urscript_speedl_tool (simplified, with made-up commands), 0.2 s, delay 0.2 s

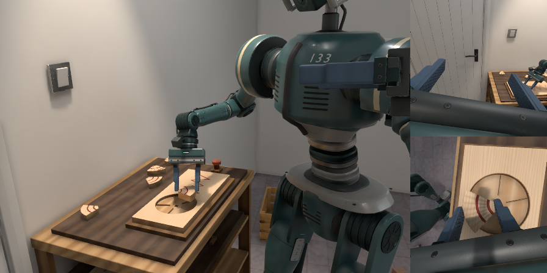R -74 489 1007, -4 90 -44, -100 1 9, 52. L 139 71 437, -89 7 45, 45 21 87, 110. Base. Camera 591, -1 31 95, 100 3 0

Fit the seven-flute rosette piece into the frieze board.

right: speedl(in_tool([-0.002, -0.011, 0.011, -0.02, 0.00, 0.04]), a=5)
right: rq_move(169)
left: speedl(in_tool([0.000, 0.000, 0.000, 0.00, 0.00, 0.00]), a=5)
left: rq_move(0)
set_base([0.000, 0.000, 0.00])
